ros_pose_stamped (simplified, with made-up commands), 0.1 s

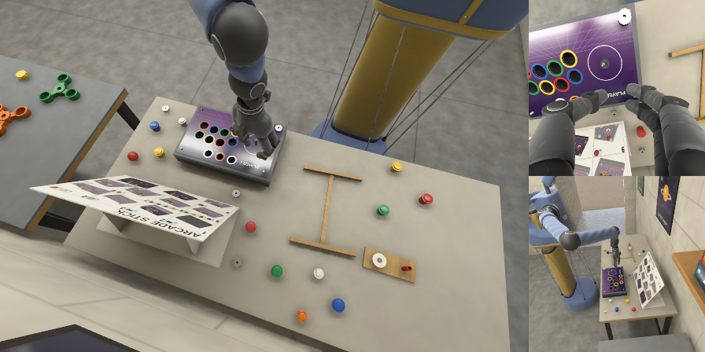R 649 -360 145, -2 0 -100, 15 99 0, 30, tips 0 -27 176, 15 25 178, -15 26 178. Base. Camera 971 -183 765, -36 -17 -92, -40 92 -1
pose: {position: {x: 0.6492, y: -0.3602, z: 0.1448}, orientation: {x: -0.074, y: -0.997, z: 0.002, w: 0.008}}
gripper: {position: 0.0304}
thumb: {thumb_x: 0.0000, thumb_y: -0.0274, thumb_z: 0.1763}
index: {index_x: 0.0152, index_y: 0.0251, index_z: 0.1779}
middle: {middle_x: -0.0152, middle_y: 0.0260, middle_z: 0.1781}
base: {forward: 0.0000, left: 0.0000, turn_left: 0.000}

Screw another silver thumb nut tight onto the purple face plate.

pose: {position: {x: 0.7141, y: -0.3705, z: 0.1380}, orientation: {x: 0.031, y: -1.000, z: 0.001, w: 0.002}}
gripper: {position: 0.0306}
thumb: {thumb_x: 0.0000, thumb_y: -0.0282, thumb_z: 0.1759}
index: {index_x: 0.0152, index_y: 0.0255, index_z: 0.1786}
middle: {middle_x: -0.0152, middle_y: 0.0260, middle_z: 0.1780}
